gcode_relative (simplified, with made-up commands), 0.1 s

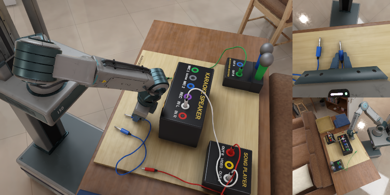R 458 41 26, -30 -7 -95, -22 97 0, 14. Base. Camera 769 -446 845, -31 55 -77, 87 49 0

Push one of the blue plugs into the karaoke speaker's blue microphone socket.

G91 G1 X-0.7 Y0.8 Z6.5 A-0.1 B-0.1 C0.0 S0.0
